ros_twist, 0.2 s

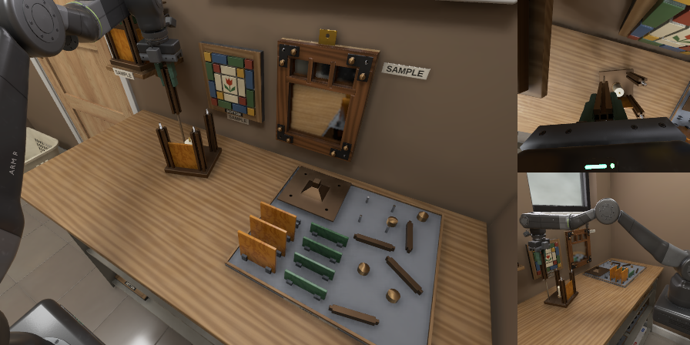R 740 308 269, 7 2 -100, 32 -95 0, 24. Base. Camera 186 -351 596, 64 40 -66, 51 -86 -3

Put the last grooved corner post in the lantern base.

twist: {linear: {x: -0.003, y: 0.002, z: -0.088}, angular: {x: 0.00, y: 0.00, z: 0.00}}
gripper: {position: 0.000}
cmd_vel: {linear: {x: 0.000, y: 0.000}, angular: {z: 0.00}}
